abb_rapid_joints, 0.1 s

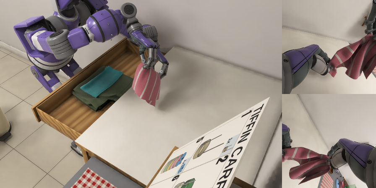R joints 143 20 -88 84 54 -97 45, 643 -99 1091, 16 -49 -86, 99 8 14, 0, tips 17 46 121, 21 60 125, 3 59 124, -13 55 122. L joints 83 22 -34 101 44 -72 74, 626 -3 957, 8 -75 -66, -98 -16 7, 0, tips 16 -43 122, 21 -57 125, 5 -55 125, -13 -51 122. Torso joints 327. Base. Camera 1134 -821 1744, -43 59 -68, 83 56 -3
T_ROB_R: MoveAbsJ [142.5,20.0,-88.4,84.4,53.8,-97.2,44.7], vmax, fine, tool0;
T_ROB_R: g_MoveTo 0.0;
T_ROB_R: Set_thumb [17.0,46.3,120.7];
T_ROB_R: Set_index [20.9,60.1,124.9];
T_ROB_R: Set_middle [3.4,58.6,124.2];
T_ROB_R: Set_ring [-12.6,55.2,121.7];
T_ROB_L: MoveAbsJ [83.1,22.0,-34.0,101.2,43.8,-72.3,73.6], vmax, fine, tool0;
T_ROB_L: g_MoveTo 0.0;
T_ROB_L: Set_thumb [16.0,-43.1,122.3];
T_ROB_L: Set_index [21.0,-56.7,125.1];
T_ROB_L: Set_middle [4.5,-55.4,124.7];
T_ROB_L: Set_ring [-12.5,-51.5,121.7];
Set_torso [327.2];
Set_base [0.0,0.0,0.0];

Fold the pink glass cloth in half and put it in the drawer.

T_ROB_R: MoveAbsJ [142.1,20.5,-87.8,84.2,54.0,-96.4,45.0], vmax, fine, tool0;
T_ROB_R: Set_thumb [18.8,65.1,111.1];
T_ROB_R: Set_index [20.4,43.6,118.4];
T_ROB_R: Set_middle [4.1,51.9,121.2];
T_ROB_R: Set_ring [-12.6,55.6,121.7];
T_ROB_L: MoveAbsJ [87.2,23.2,-35.2,100.0,44.7,-76.0,70.2], vmax, fine, tool0;
T_ROB_L: Set_thumb [16.9,-53.2,118.2];
T_ROB_L: Set_index [20.0,-49.2,122.0];
T_ROB_L: Set_middle [4.7,-51.6,122.9];
T_ROB_L: Set_ring [-12.5,-52.0,121.7];
Set_base [-0.1,0.0,0.0];
